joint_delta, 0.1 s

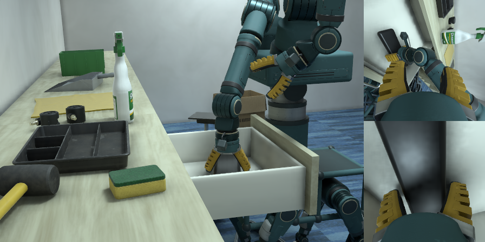R joints -68 109 -26 56 31 38 150, 358 327 20, 0 0 -100, 96 -29 0, 77. L joints 78 24 1 142 82 49 67, 275 389 289, 75 -33 -57, 38 -49 78, 64. Torso joints 108. Camera 687 1496 485, -16 -96 -25, -98 17 -4

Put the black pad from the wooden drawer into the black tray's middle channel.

R500500500500500500500460 L500500500500500500500499
